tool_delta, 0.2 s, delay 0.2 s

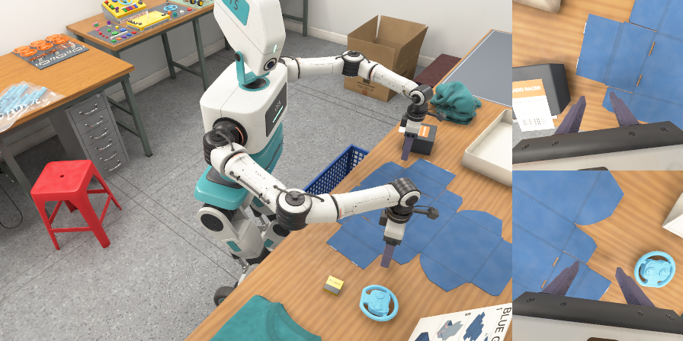R 346 998 708, 0 100 0, -40 0 -91, 89. L 534 999 1176, -1 100 0, -40 0 -92, 58. Base. Camera 1058, -4 67 74, 100 6 0

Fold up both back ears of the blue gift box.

R501499528500500500421 L503503528499502500442 B500500500
